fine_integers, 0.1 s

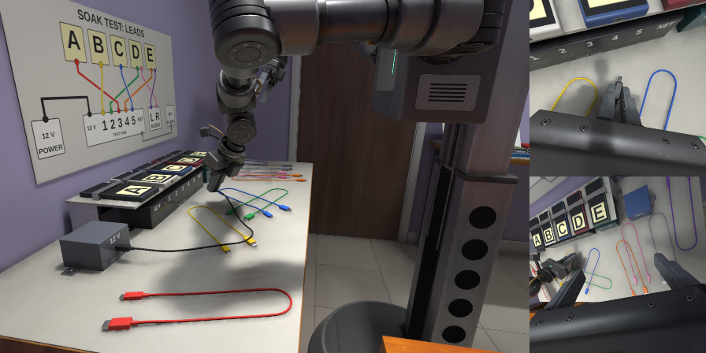R 510 -234 293, 39 29 -88, 0 -95 -31, 110. L 580 110 52, 45 -25 -86, -49 -87 0, 10. Base. Camera 314 873 321, 15 -95 -29, -99 -16 2
50961,-23447,29297,-27758,858,-5623,11000,58008,10983,5169,28144,-7373,7727,976,0,0,0

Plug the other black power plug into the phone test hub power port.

50948,-23435,29329,-27758,859,-5628,11000,58642,14665,8060,28904,-5571,7735,0,4,0,-2
